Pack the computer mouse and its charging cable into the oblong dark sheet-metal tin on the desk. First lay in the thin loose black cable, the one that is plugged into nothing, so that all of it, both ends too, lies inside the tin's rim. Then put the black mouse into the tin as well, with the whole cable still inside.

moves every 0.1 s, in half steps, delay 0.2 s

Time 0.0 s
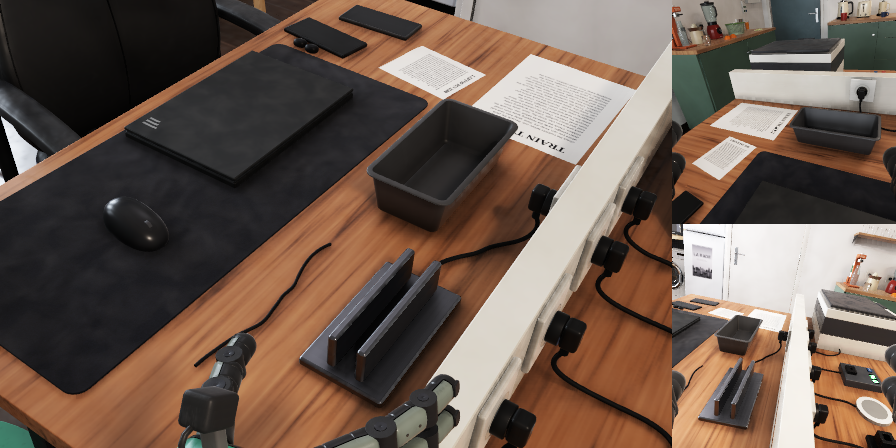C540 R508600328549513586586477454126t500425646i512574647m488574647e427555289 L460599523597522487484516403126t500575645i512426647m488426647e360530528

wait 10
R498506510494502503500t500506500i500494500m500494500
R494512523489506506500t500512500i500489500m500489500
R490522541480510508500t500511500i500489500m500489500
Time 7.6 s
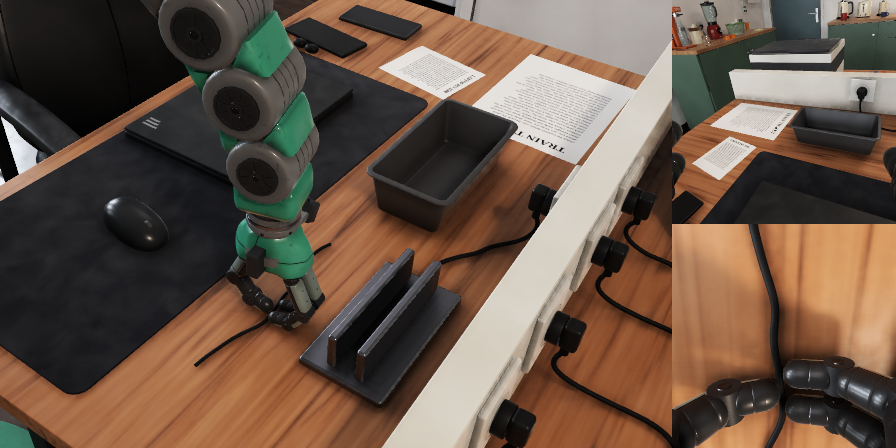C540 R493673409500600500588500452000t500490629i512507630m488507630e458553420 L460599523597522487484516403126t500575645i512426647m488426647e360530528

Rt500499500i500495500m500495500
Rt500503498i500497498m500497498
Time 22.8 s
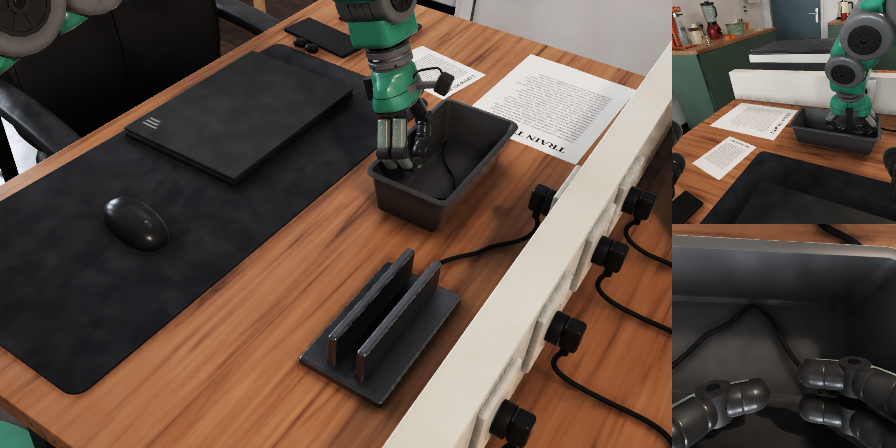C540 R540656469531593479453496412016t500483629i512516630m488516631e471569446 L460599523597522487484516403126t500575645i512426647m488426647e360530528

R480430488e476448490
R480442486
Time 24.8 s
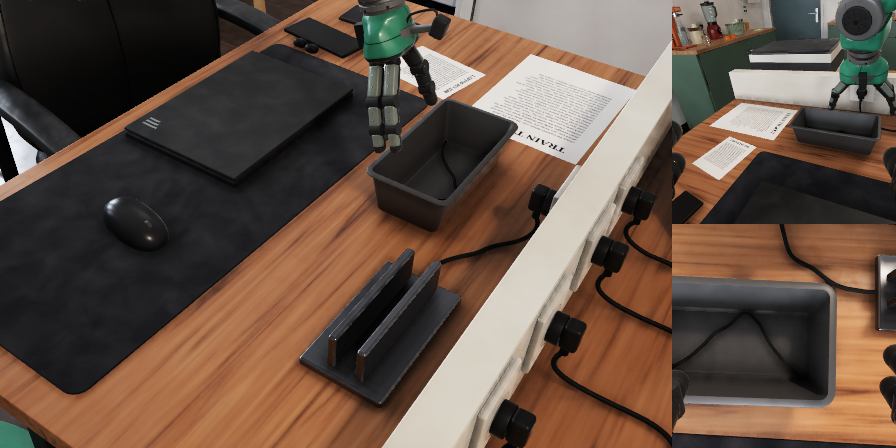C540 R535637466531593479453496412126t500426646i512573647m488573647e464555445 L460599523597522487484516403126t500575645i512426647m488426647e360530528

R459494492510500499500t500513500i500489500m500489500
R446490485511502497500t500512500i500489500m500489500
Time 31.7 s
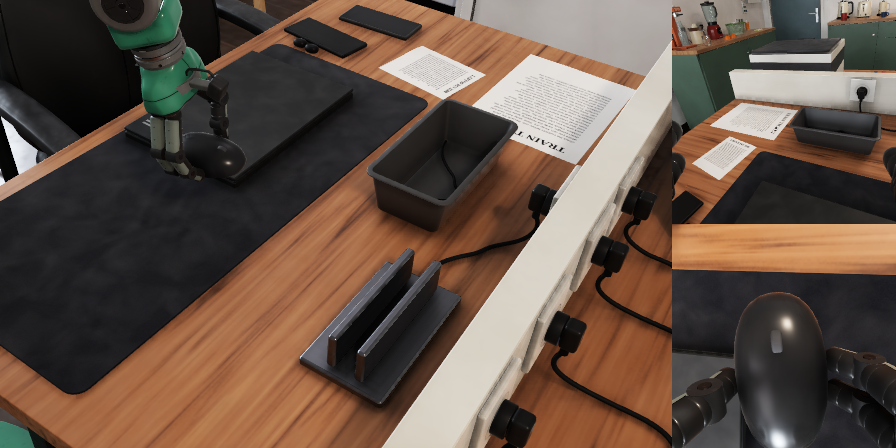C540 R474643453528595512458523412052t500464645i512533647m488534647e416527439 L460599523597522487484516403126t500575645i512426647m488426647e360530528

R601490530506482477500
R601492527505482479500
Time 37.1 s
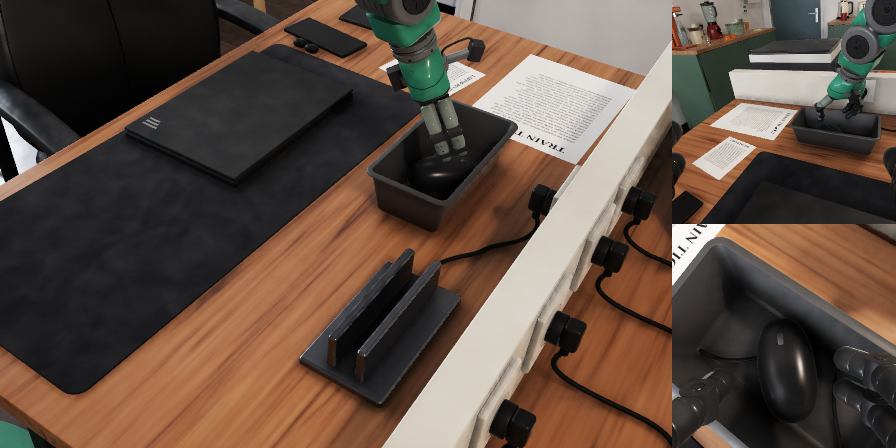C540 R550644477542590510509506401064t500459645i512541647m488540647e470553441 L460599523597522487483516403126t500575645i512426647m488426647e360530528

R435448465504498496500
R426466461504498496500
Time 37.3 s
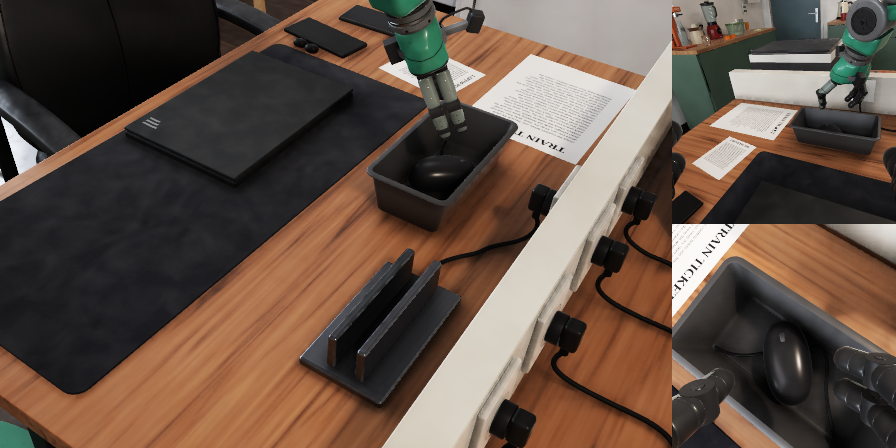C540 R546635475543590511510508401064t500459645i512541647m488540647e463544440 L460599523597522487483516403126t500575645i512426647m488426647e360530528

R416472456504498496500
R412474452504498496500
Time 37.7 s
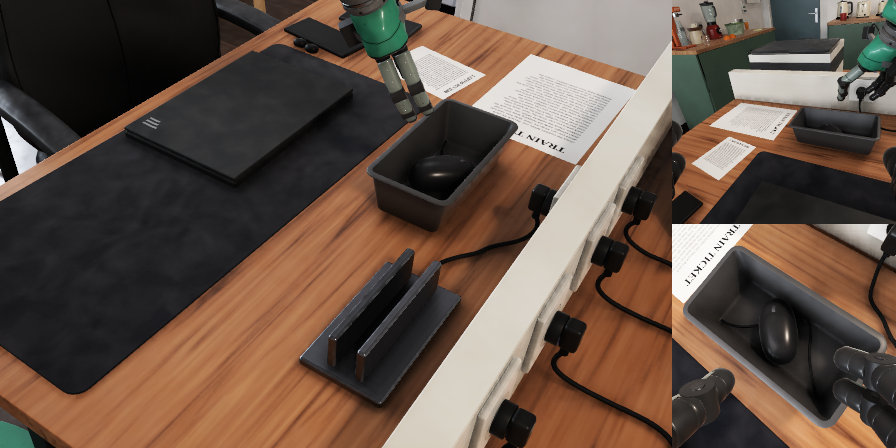C540 R530627466547587516512512401064t500459645i512541647m488540647e446529434 L460599523597522487483516403126t500575645i512426647m488426647e360530528

R420480458504500496500
R434482464503498497500
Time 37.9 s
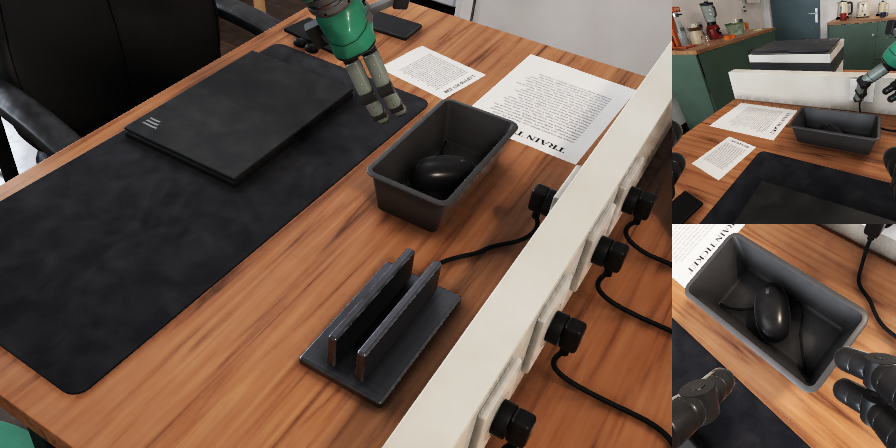C540 R520624461549585519513514402064t500459645i512541647m488540647e438524429 L460599523597522487483516403126t500575645i512426647m488426647e360530528

R452488474501498499500
R465492481
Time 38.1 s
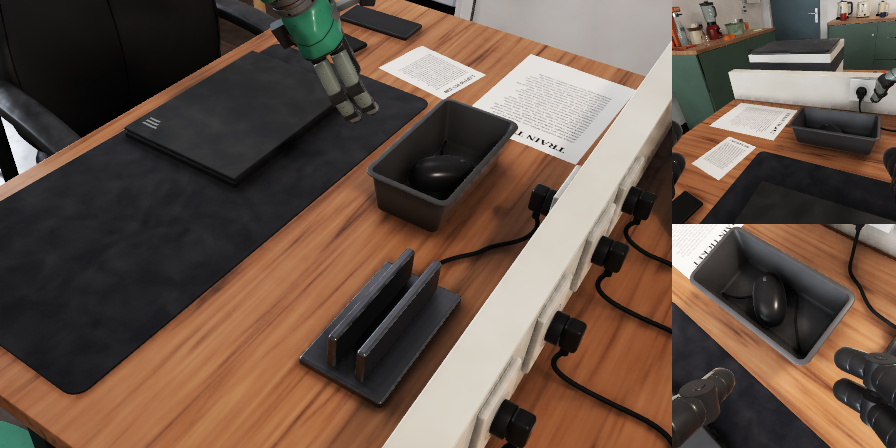C540 R512622457551584521514516402064t500459645i512541647m488540647e432520425 L460599523597522487483516403126t500575645i512426647m488426647e360530528

R482496490
R493500496
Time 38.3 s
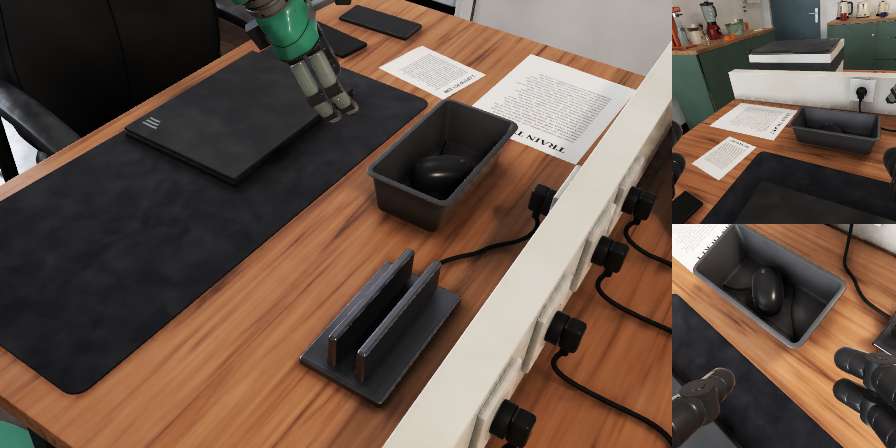C540 R508620455551583522515517403064t500459645i512541647m488540647e429518422 L460599523597522487483516403126t500575645i512426647m488426647e360530528

hold
hold
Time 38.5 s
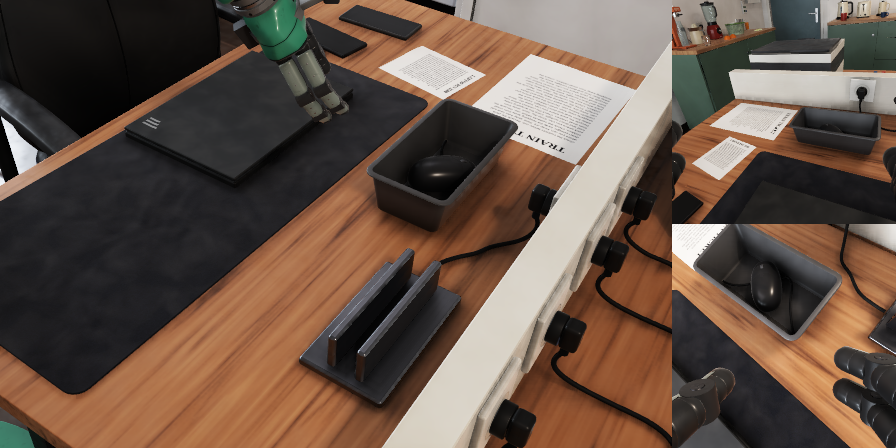C540 R506620454551583522515517403064t500459645i512541647m488540647e428518422 L460599523597522487483516403126t500575645i512426647m488426647e360530528

hold
hold
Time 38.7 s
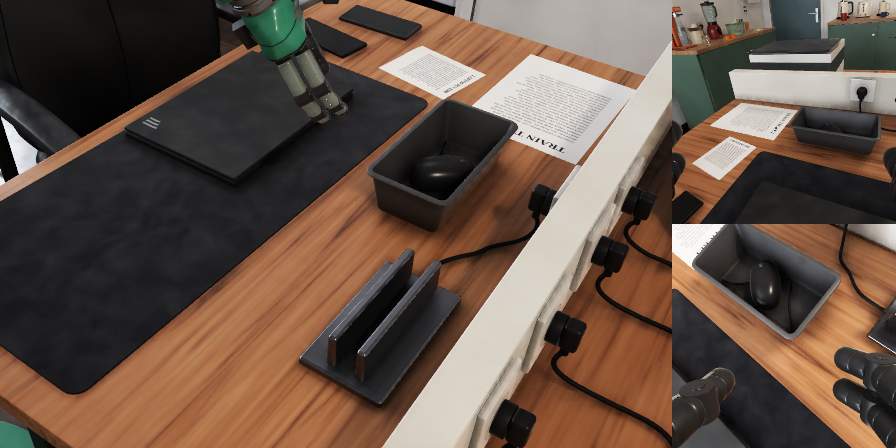C540 R506620454551583522515516402064t500459645i512541647m488540647e428518422 L460599523597522487484516403126t500575645i512426647m488426647e360530528

hold
hold
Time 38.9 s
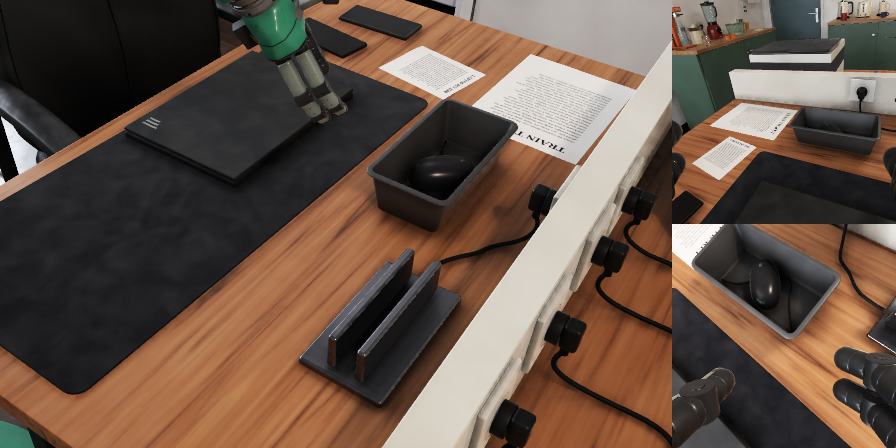C540 R506620454551583522515516402064t500459645i512541647m488540647e428518422 L460599523597522487484516403126t500575645i512426647m488426647e360530528

hold
hold
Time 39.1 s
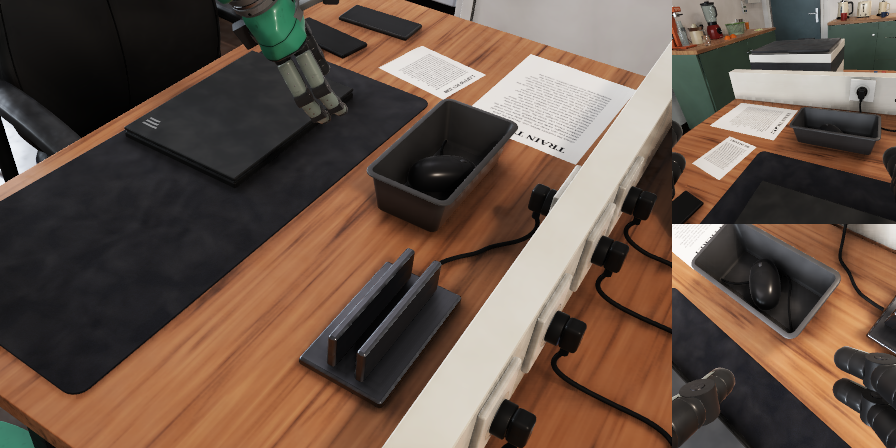C540 R506620454551583522515516402064t500459645i512541647m488540647e428518422 L460599523597522487484516403126t500575645i512426647m488426647e360530528

hold
hold
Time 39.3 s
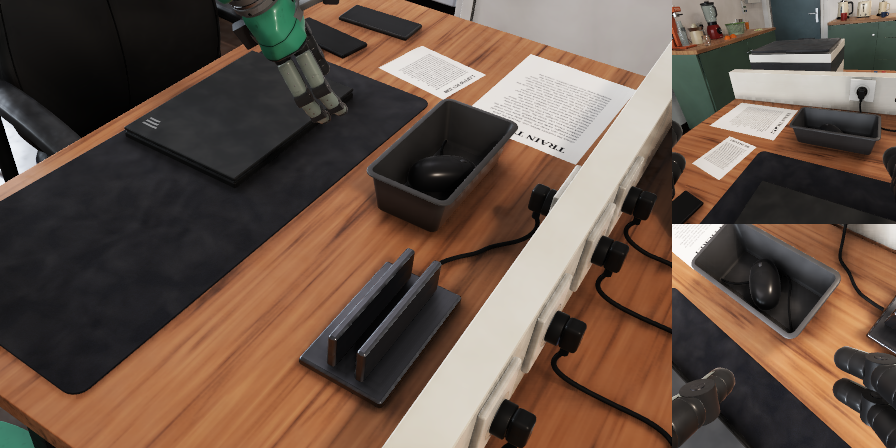C540 R506620454551583522515516402064t500459645i512541647m488540647e428518422 L460599523597522487484516403126t500575645i512426647m488426647e360530528

done
